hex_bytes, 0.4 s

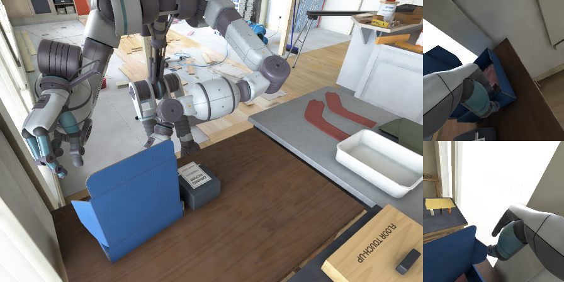R -313 403 421, 24 93 -29, -29 -21 -93, 14, tips 21 34 153, 23 82 155, 9 54 93. L -187 676 644, 18 97 -16, 69 0 73, 0, tips 22 -41 153, 25 -66 154, 9 -56 79. Base. Camera 736, 2 61 79, 100 -3 0

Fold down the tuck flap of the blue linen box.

8607C577E8527A9572E1E800800800800800800800800800800800800800800800FFF800800800800800800800800800800800800
